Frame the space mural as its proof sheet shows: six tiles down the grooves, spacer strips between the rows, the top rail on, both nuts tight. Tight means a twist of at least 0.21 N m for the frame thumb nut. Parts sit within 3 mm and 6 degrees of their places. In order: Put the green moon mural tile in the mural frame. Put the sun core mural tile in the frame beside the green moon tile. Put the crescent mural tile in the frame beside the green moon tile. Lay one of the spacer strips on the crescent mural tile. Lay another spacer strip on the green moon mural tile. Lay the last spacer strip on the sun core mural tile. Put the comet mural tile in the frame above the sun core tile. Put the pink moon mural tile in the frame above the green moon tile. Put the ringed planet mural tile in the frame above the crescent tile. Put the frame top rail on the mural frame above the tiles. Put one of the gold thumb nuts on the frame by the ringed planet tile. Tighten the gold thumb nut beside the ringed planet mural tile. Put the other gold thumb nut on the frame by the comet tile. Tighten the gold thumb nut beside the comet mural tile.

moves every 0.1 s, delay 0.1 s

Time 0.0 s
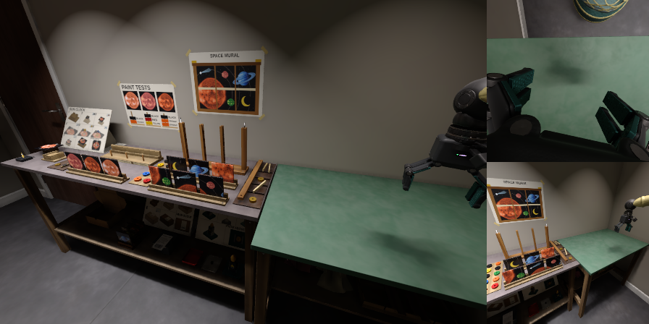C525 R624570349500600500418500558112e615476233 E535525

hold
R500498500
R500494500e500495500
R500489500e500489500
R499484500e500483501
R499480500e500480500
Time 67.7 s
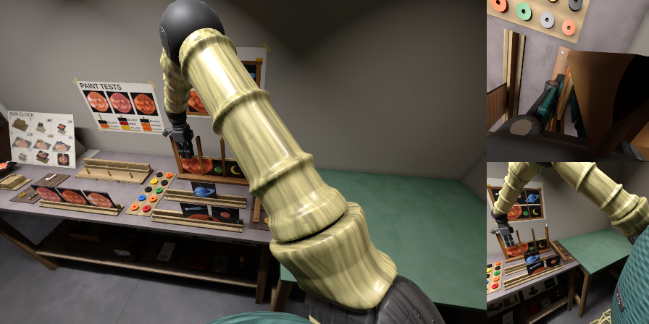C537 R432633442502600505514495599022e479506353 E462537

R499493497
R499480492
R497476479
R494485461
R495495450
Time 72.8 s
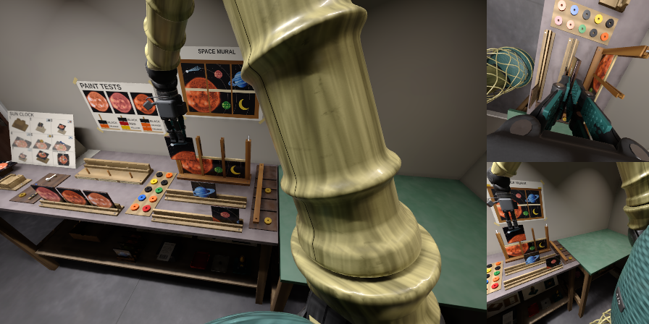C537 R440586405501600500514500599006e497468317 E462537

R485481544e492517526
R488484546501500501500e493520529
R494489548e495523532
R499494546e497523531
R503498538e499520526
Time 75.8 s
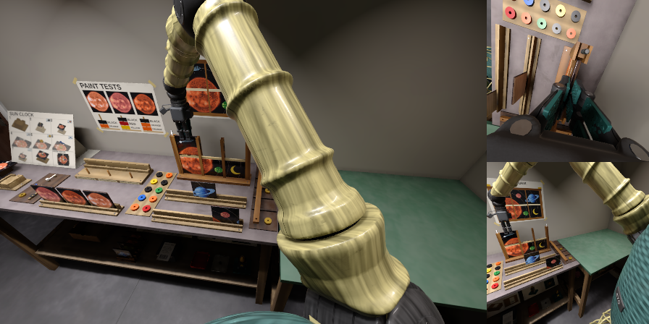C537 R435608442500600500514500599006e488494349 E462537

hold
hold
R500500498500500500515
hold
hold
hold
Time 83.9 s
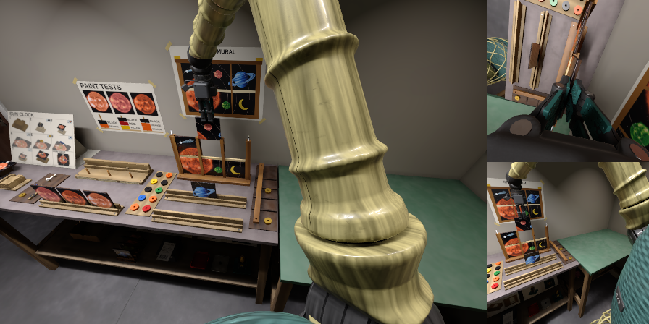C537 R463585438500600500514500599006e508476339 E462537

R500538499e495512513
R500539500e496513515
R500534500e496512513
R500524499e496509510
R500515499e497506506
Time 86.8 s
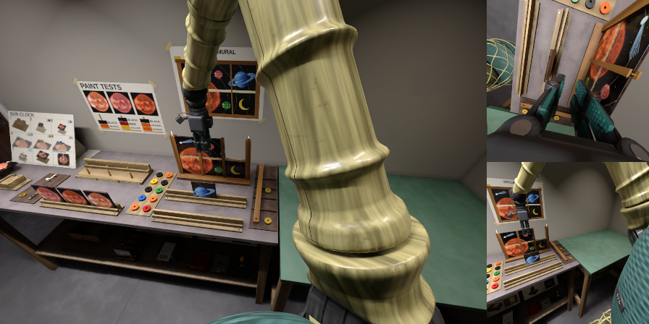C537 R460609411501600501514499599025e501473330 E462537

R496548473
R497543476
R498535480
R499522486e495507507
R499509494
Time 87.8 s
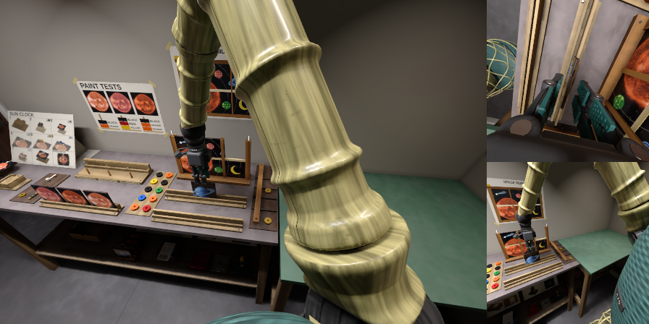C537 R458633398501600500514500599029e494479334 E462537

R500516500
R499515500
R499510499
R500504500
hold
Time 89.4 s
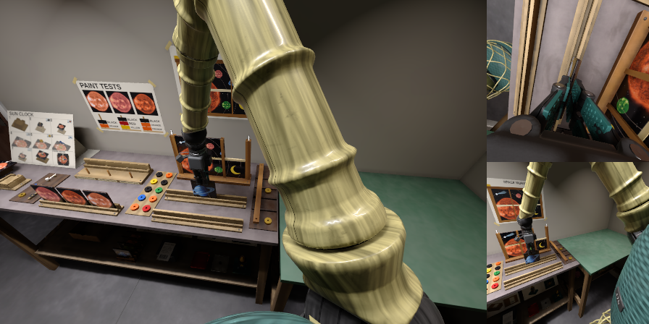C537 R458633398500600501515499599006e494478332 E462537

R500448500e520476477
R502448502e519478476
R508450505499500500500e519481478
R514452509e522484483
R521456515e525486489
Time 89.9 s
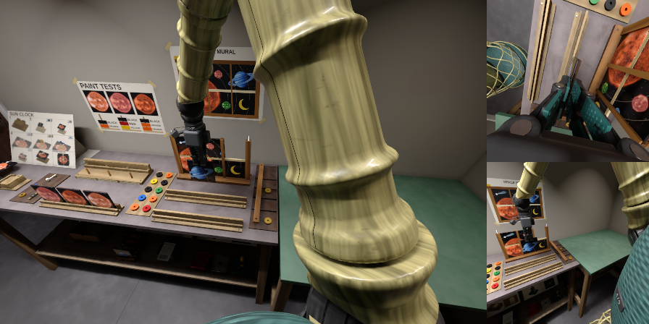C537 R460606400499600500515500599006e506466321 E462537

R529463520e526490495
R533468522e527492498
R534470523e526494500
R535470523e525495501
R534471525e524497502
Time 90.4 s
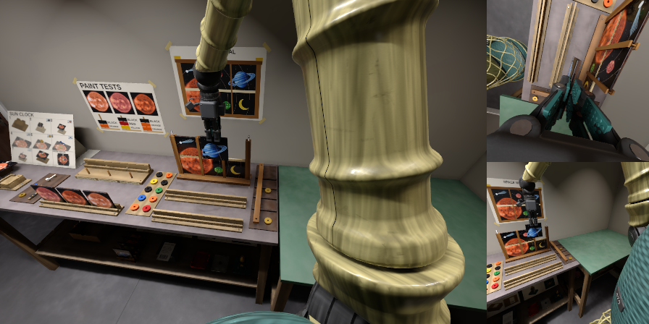C537 R477586411499600500515500599006e521462319 E462537

R531476530501499499500e520501509
R525482538e514507518
R518489541
R509497536
R504499525
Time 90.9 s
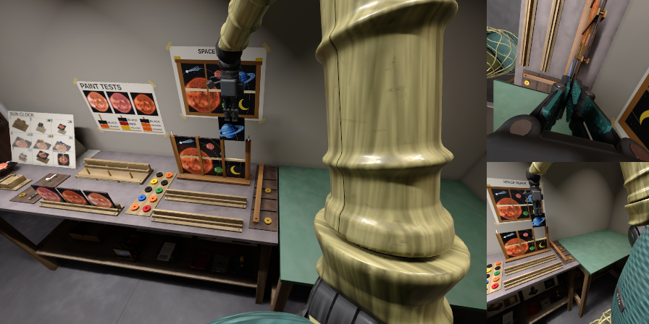C537 R491576430500600500514500599006e528466329 E462537

R501499510
hold
hold
hold
hold
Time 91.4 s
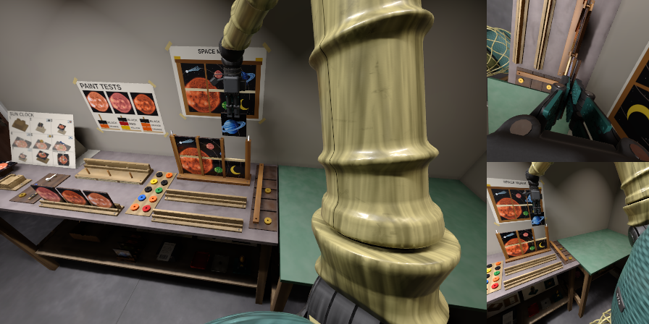C537 R492576434500600501514499599006e528467331 E462537

R499500500
hold
hold
hold
hold
R500505499
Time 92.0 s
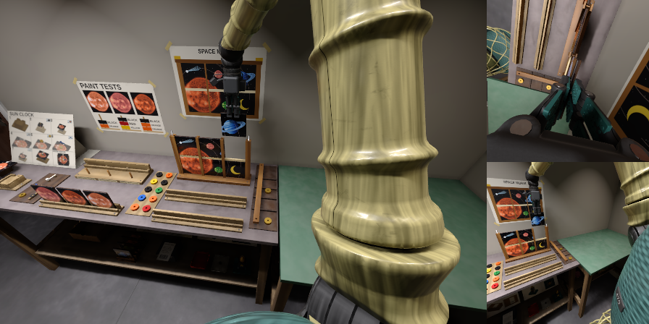C537 R491576434500600501514499599006e527467331 E462537

R501510498499500501500
R501512498
R501512499
R500515499
R499519499e500505508
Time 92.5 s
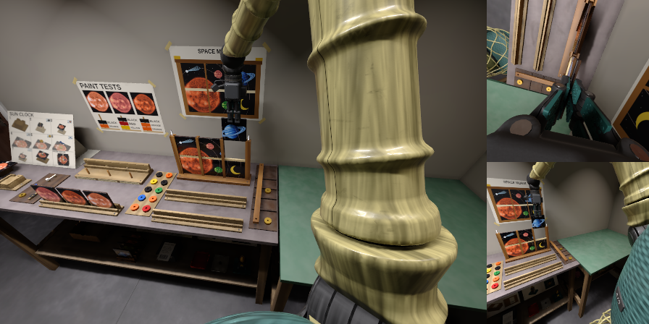C537 R492584434499600500514500599006e527469334 E462537

R499530499e499508512
R500538500e496511516
R500540500e496512517
R500535499e496512515
R500525499e497509511
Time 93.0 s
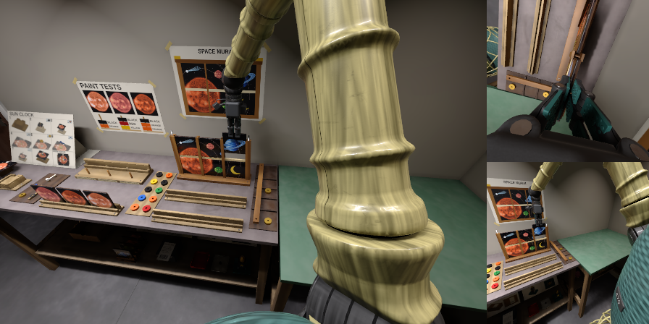C537 R492601434499600499514501599006e526473340 E462537

R499515499
R499506499
hold
R500499499
hold
R500499499
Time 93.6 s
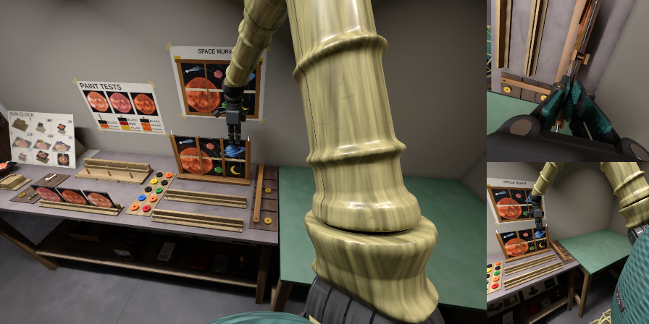C537 R492608434499600500514500599006e524476344 E462537

hold
R500498499
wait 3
R500499499500500500515
hold
hold
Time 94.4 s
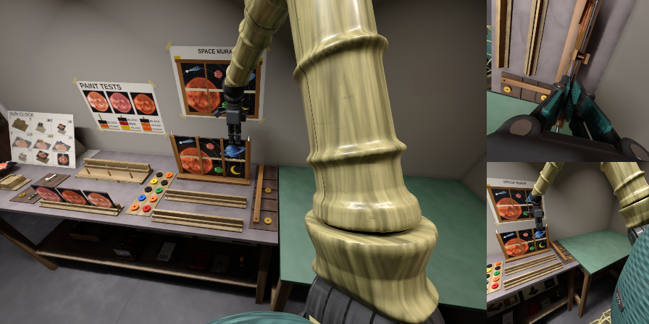C537 R492607434499600500514500599011e525476344 E462537

hold
R499492497
R499479492
R497476478
R494485460e501480470
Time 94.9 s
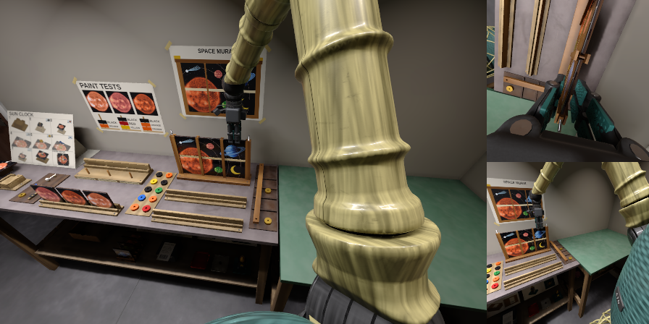C537 R492602431499600500514500599022e525471337 E462537

R494497456500499500500e501482472
R498504465500497500500e502488482
R503510478500493500503e507495493
R507515488499487499500e514501504
R510518494499483499505e518505512
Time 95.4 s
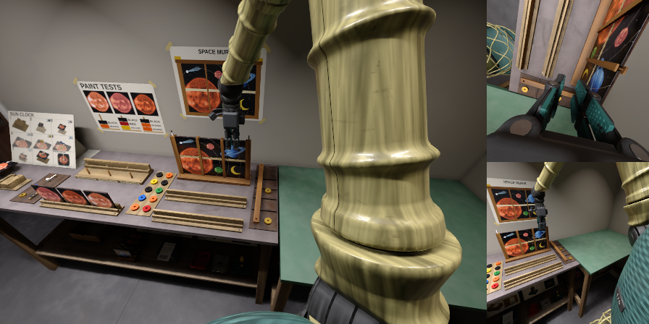C537 R491603414499600501506499600024e528466330 E462537

R512519498500482500500e519507515
R512521499500481500500
R513521499500481500500
R513521500500482500504
R513521500500482500500
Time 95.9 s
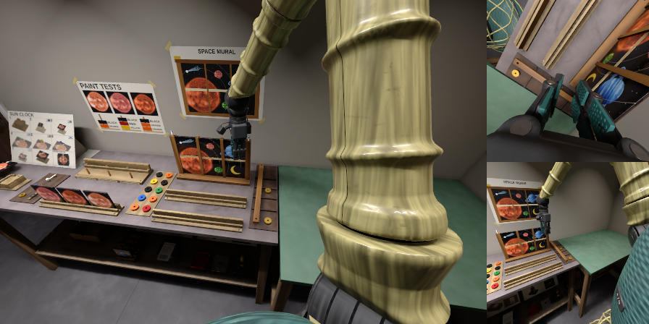C537 R498614413500600500471500596029e539471338 E462537

R512522499500482500500
R512522499500482500500
R513521500501482500503e518512515
R513520500501482499500e518512515
R513521499500482499500e516513514
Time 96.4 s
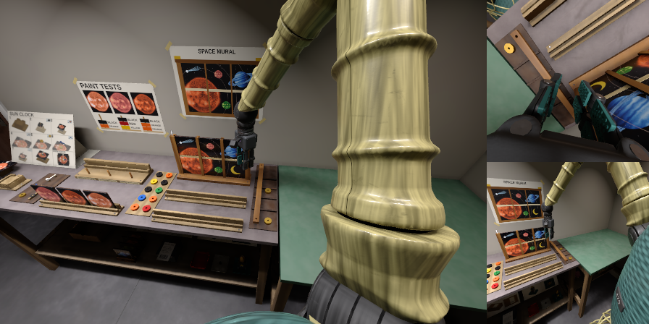C537 R505626413500600500440500580034e548477347 E462537

R513522499500482500500
R513522499500482500504
R513520500500482500500
R513520500501482500500
R513521499501482500500
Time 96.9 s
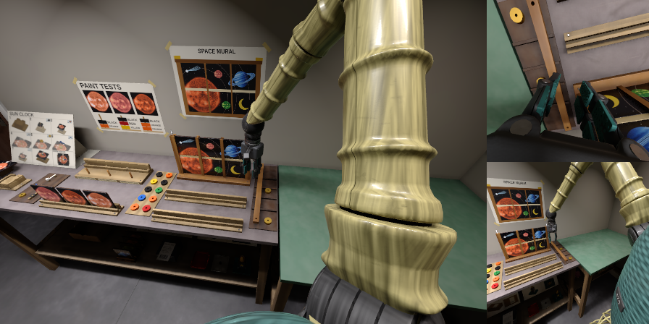C537 R512638413500600500416500554038e556485354 E462537

R512521499500482499504
R512521500500482499500e515516513
R512521500500482500500
R513520499500483500500
R509515499500487500500
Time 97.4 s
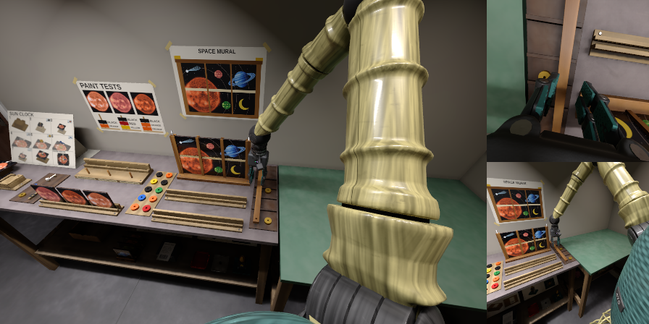C537 R519650412500600500402500522042e564493361 E462537

R503506499
R500500499501499500503
hold
hold
hold
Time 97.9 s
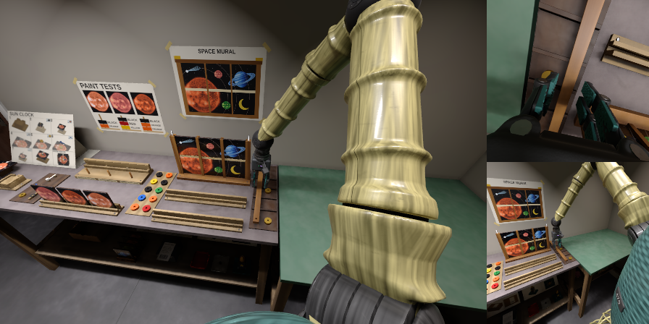C537 R521653412500600501401500514045e565494362 E462537

hold
R500506500
R499513500
R499515500
R499512501
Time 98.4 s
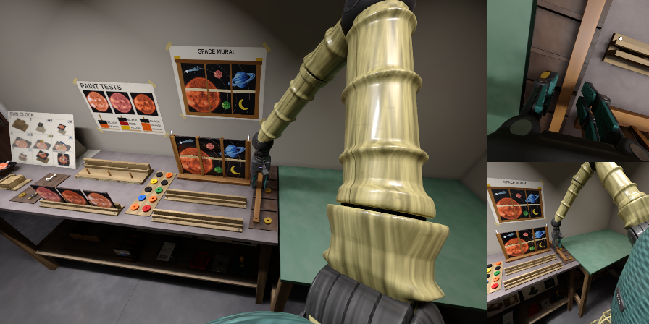C537 R521656412500600501401500514045e564496364 E462537

R500509500
R500508499
hold
hold
R500500500500501500460
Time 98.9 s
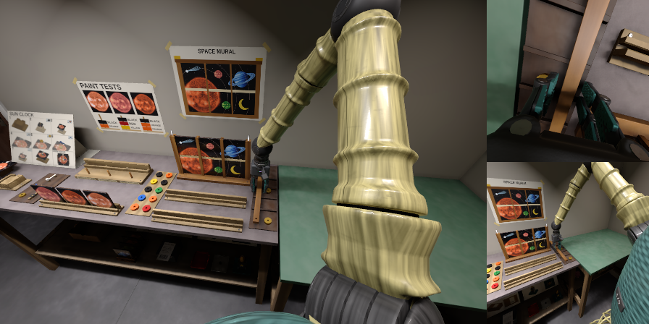C537 R521661412500600501401500514045e561499366 E462537

R500500500500501500460
R500500499500500500460
R500501499500500500469
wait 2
R499498500
R499485499e508492492
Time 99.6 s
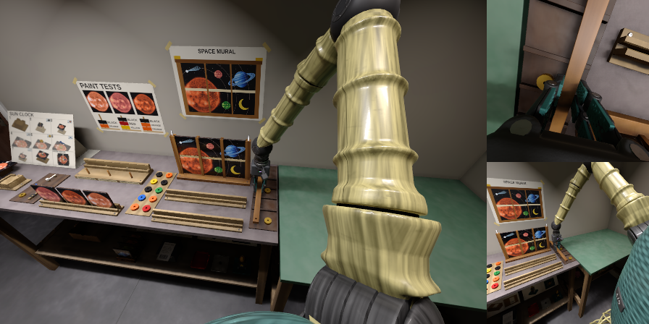C537 R521661412500600500401500515023e561499366 E462537

R499469497500501500500e513482483
R498460488500506500500e508473475
R494458480500512500500e500468471
R489461482500515499500e494470472
R485464488500515499500
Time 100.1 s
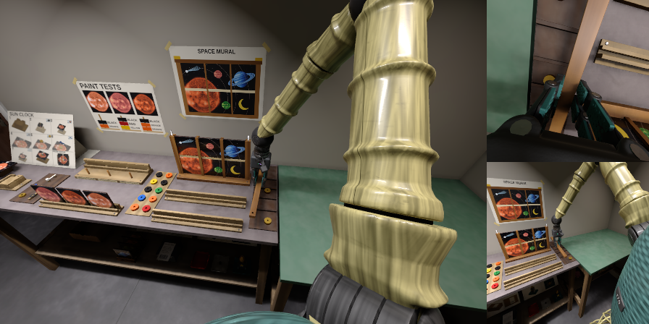C537 R519643407500600501404500527023e563485353 E462537

R481464493499516500500
R478461495499517500500
R475459496500518500500e486478476
R474458496500518500500
R475458497500518500500
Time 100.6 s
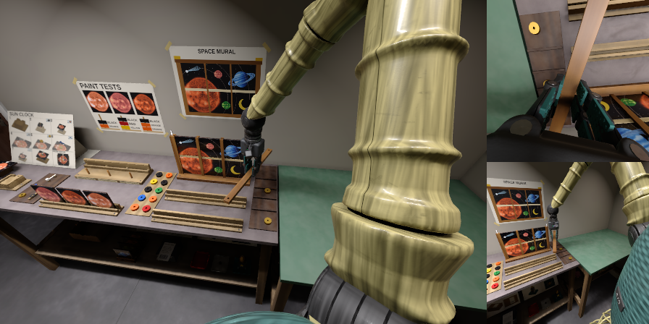C537 R509624404501600501416500554023e557474342 E462537

R475459498500517500500
R474459497500517501500e485484475
R474459497500518501500e485485475
R475462500500518500500e480488479
R473467505500518500500
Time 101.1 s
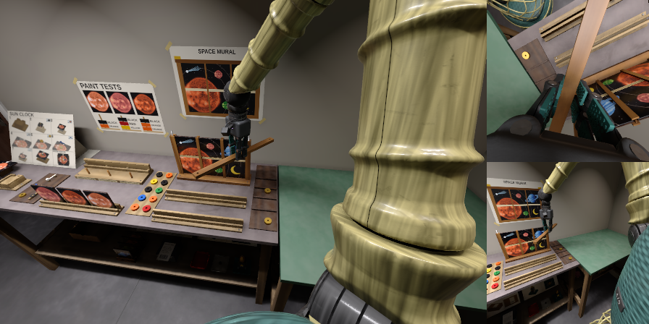C537 R495602402500600501439499579023e547464328 E462537

R471477512500518500500
R469485519500518500500
R468494526500517500500
R467499531500517501500e465514518
R467502533500518501500e466517520
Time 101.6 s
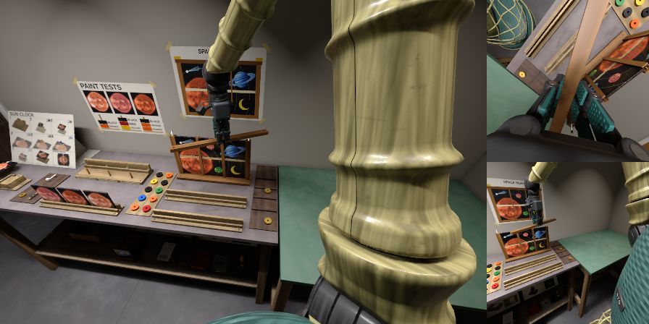C537 R479590411501600500469500595023e529463325 E462537

R469503534501518500500e465518519
R474504534501517500500e468519519
R480505535501517501500
R490505534501515501500
R498505530501512500500
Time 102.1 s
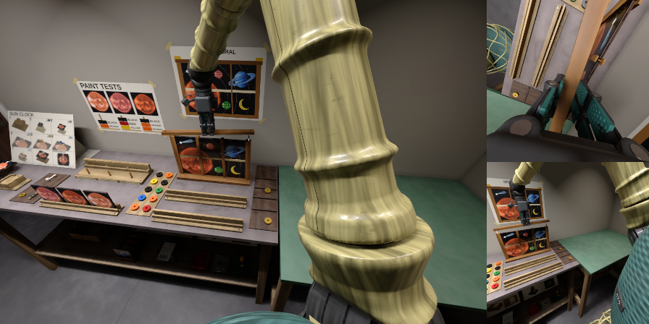C537 R463593431501600500506500600023e509476338 E462537

R500503518501507500500
hold
hold
hold
R501502500
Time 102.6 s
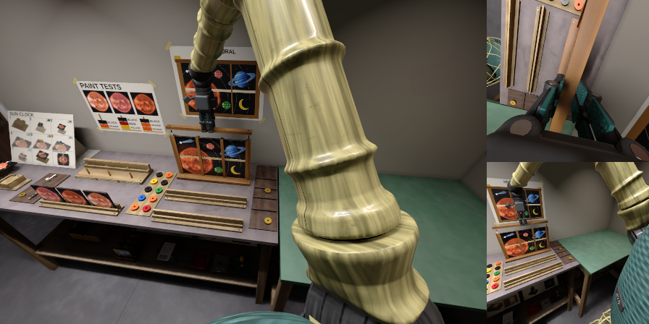C537 R463594438501600501514499599023e506478341 E462537

R502505500
hold
hold
hold
R499502499500499501500
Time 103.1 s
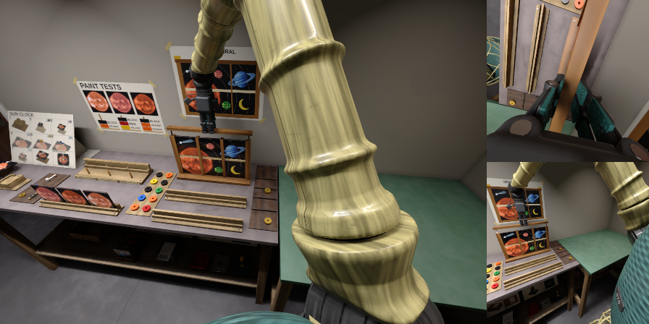C537 R463595438501600501514499599023e506479341 E462537

R499506499
R500509500
R500511500
R500513500
R500514500
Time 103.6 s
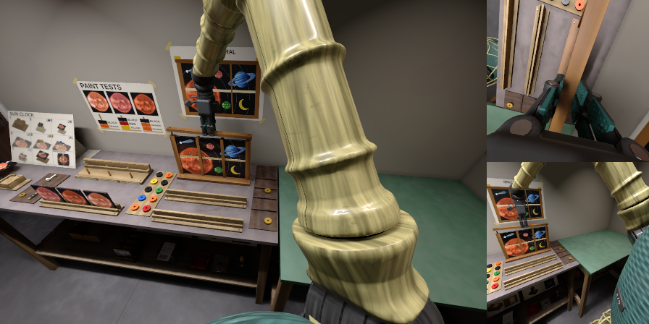C537 R463599438498600501513500599024e507480343 E462537

R500511500
hold
hold
R500506500e501502502
R500502500500500500500
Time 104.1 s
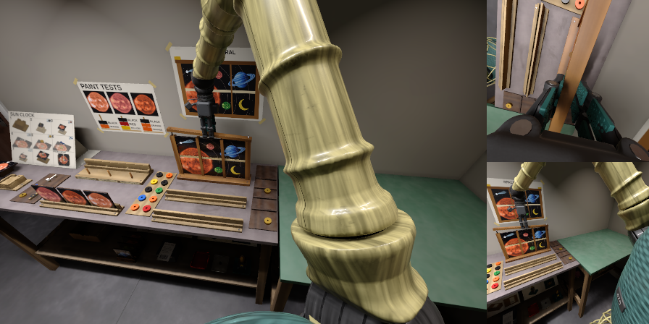C537 R463600438499600501513499599023e507480344 E462537

R500499500
R500497501499501500500
hold
R499498501
R499498500
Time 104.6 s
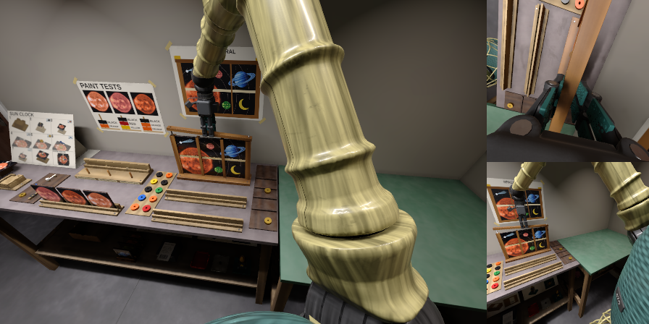C537 R463599438499600500514500599023e507480343 E462537

hold
hold
R499501499500500499500
R499503500500500498500
R499505500500500497500
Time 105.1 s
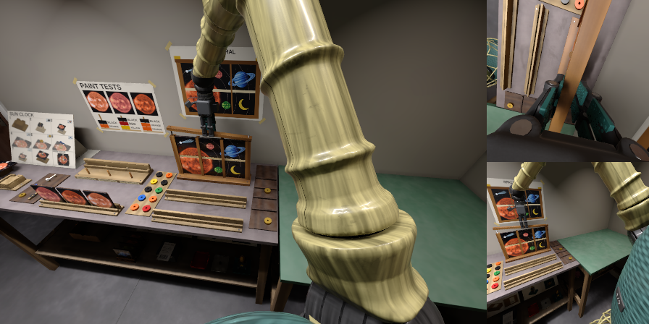C537 R463600438500600500514500599023e506481343 E462537

R499506500500500497500
R499507500500500497500
R500506500500500498500
R500503499500500499500
R500500499
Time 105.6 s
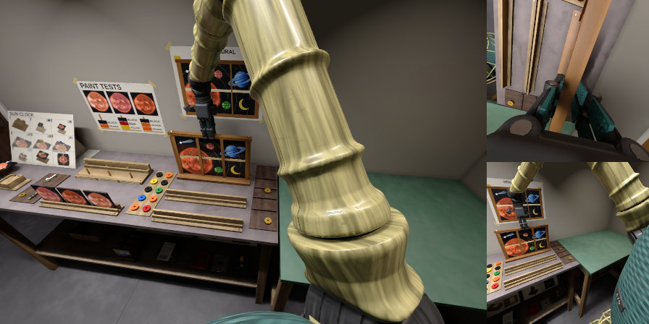C537 R463603438505600499514500599023e502483344 E462537

hold
hold
R500500500500500500517
hold
hold
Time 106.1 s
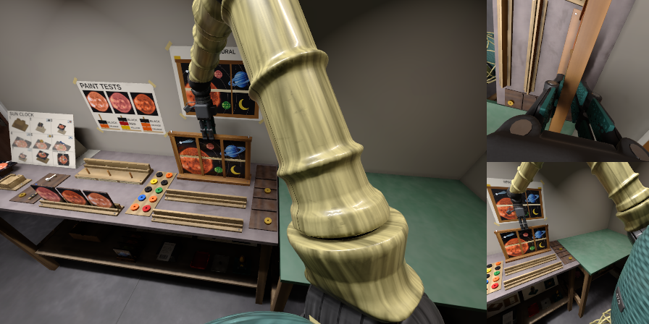C537 R463603438505600499514500599037e501483344 E462537

hold
R501492499
R502478498500499500500
R512474493500488499500
R528485486499469499500e540482496
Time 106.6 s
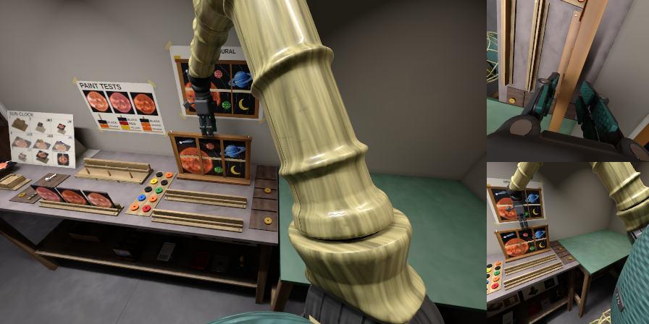C537 R465596437506600500506500600040e505479341 E462537

R539495482498456499503e557482499
R544499481497452499500e562485499
R544499479498452498500e564488497
R542499478498452498500e565491496
R543499478498452498500e567496496
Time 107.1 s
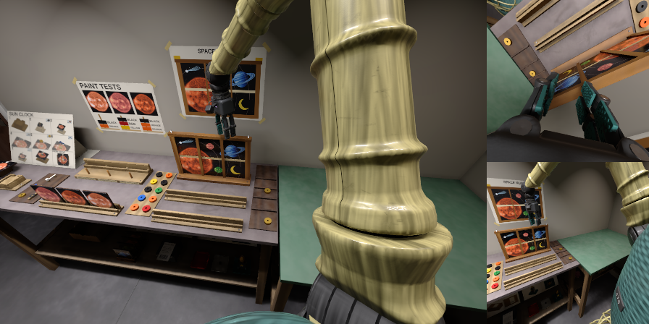C537 R488595426507600503427504568043e539471339 E462537

R544499479498452498500e570500495
R544500479498452498500e571504494
R544500478497452498500e573509492
R537499481498459498500e562512492
R526499487499471498500e544511494
